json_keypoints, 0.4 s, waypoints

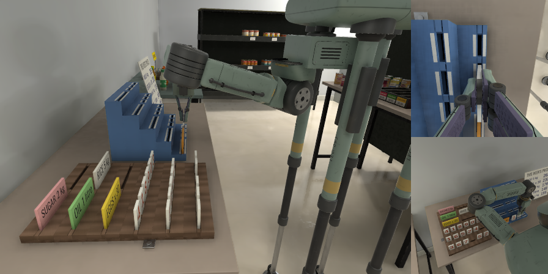R 561 -231 65, 0 0 -100, -100 0 0, 5. Base. Camera 540 790 400, -6 -92 -38, -100 6 3
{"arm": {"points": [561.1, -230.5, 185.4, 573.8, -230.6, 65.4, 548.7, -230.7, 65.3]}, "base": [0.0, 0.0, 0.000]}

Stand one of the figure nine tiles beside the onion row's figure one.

{"arm": {"points": [562.0, -230.5, 167.7, 572.0, -230.4, 47.7, 552.0, -230.5, 47.7]}}
